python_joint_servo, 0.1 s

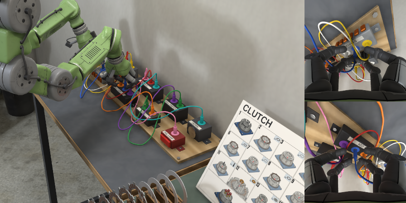R joints -29 -11 54 58 31 -92 -73, 528 69 81, 32 26 -91, -63 78 0, 36, tips 18 -26 131, 18 26 130, -18 17 146, -18 -17 146. L joints 23 -14 52 66 57 -110 -112, 526 291 80, 33 -25 -91, 60 80 0, 36, tips 18 26 131, 18 -26 130, -18 -9 144, -18 8 144. Torso joints 784. Base. Camera -161 -1246 904, 45 72 -52, 85 -53 1
right.servo_j([-0.504, -0.187, 0.944, 1.008, 0.549, -1.606, -1.272])
right.gripper.move(0.036)
right.move_thumb(0.018, -0.026, 0.131)
right.move_index(0.018, 0.026, 0.130)
right.move_middle(-0.018, 0.017, 0.146)
right.move_ring(-0.018, -0.017, 0.146)
left.servo_j([0.404, -0.251, 0.899, 1.155, 0.987, -1.925, -1.957])
left.gripper.move(0.036)
left.move_thumb(0.018, 0.026, 0.131)
left.move_index(0.018, -0.026, 0.130)
left.move_middle(-0.018, -0.009, 0.144)
left.move_ring(-0.018, 0.008, 0.144)
torso.move(0.784)
base.move(0.000, 0.000, 0.000)

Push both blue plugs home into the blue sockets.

right.move_thumb(0.018, -0.026, 0.130)
right.move_index(0.018, 0.026, 0.131)
left.gripper.move(0.037)
left.move_middle(-0.018, 0.008, 0.135)
left.move_ring(-0.018, -0.009, 0.135)
